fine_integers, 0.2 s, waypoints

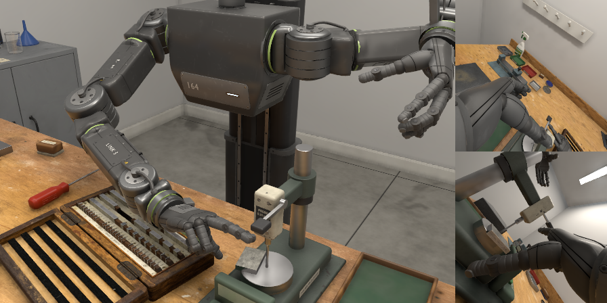R 507 291 84, 30 68 -67, -3 71 71, 81, tips 73 -19 78, 22 117 86, 3 128 87, -8 34 55, -18 33 50. L 363 456 341, 62 -66 -42, -61 -75 27, 81, tips 13 10 103, 18 -89 104, 3 -89 105, -11 -90 102, -24 -88 86. Camera 928 602 525, -74 -52 -43, -57 82 0
50682,29096,8386,1235,26226,10922,8060,7284,-1879,7805,2184,11696,8587,341,12761,8694,-800,3424,5506,-1771,3289,4981,36345,45602,34116,21859,-5724,12213,8060,1263,1029,10332,1775,-8898,10427,331,-8947,10526,-1057,-9014,10208,-2366,-8785,8576

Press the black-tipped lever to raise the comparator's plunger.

50664,29297,8439,1234,26228,10918,8060,7256,-2260,7573,2273,12053,8132,343,12819,8623,-804,3415,5492,-1751,3293,4907,36342,45594,34119,21860,-5733,12223,8060,1262,1029,10332,1776,-8898,10428,331,-8947,10526,-1057,-9014,10208,-2366,-8785,8576
